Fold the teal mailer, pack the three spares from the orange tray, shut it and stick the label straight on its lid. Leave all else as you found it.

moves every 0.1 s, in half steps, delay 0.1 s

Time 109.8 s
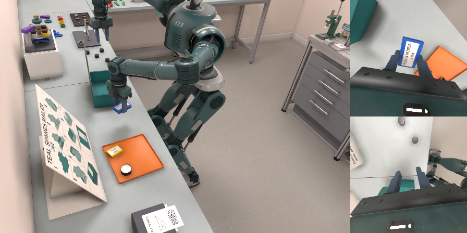C539 R415685626500600500584500555040e444630695 L454704506500600500572500430045e520633475

L452494599501524502500e419492548
L450494600501524502500e421494555
L450496600501524502500e422498561
L450496600500522500500e427502565
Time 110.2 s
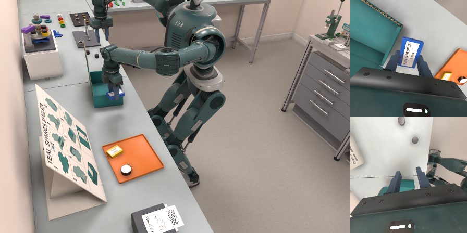C539 R415685626500600500584500555040e444630695 L443703528500600500558500419045e502631485

L450494600500518500500e429502573
L454498598501514502500e436502576
L457522587501510502500
L462550569
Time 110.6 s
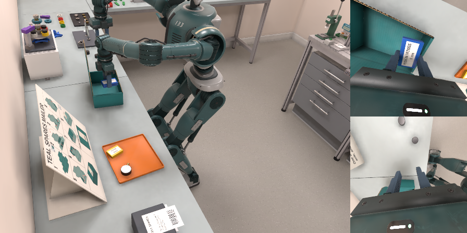C539 R415685626500600500584500555040e444630695 L433702550500600500546499411045e486631501

L475582541
L488596512
L496574498
L501542497
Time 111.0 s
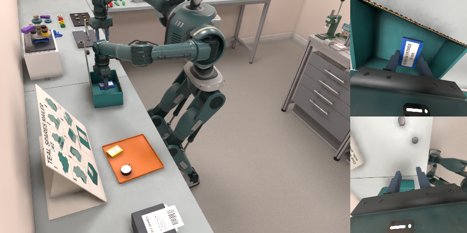C539 R415685626500600500584500555040e444630695 L427718560500600500544500410045e479641511

L500524500
L500520500
L500512500
L502504499
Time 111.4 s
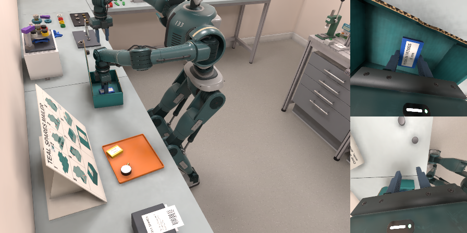C539 R415685626500600500584500555040e444630695 L427725560500600500544500410045e478645511

hold
hold
L499500498500500500513
hold
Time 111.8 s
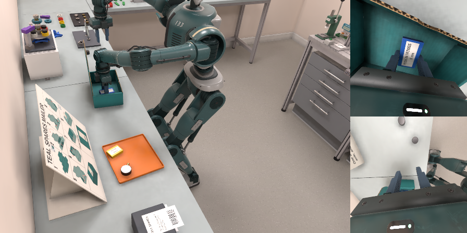C539 R415685626500600500584500555040e444630695 L427725560500600500544500410045e478645511

hold
hold
L500494500
L500462500
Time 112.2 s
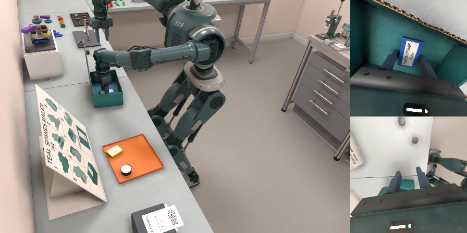C539 R415685626500600500584500555040e444630695 L427725560500600500544500410058e478645511

L500428500
L501404497
L503400489
L516422460e528452465
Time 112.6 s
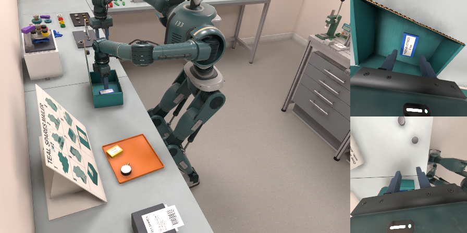C539 R415685626500600500584500555040e444630695 L427709559499600500544500410058e480638509

L529452429e544466441
L538478407501494497500e554480430
L539494402502490499500
L541502401500490500500
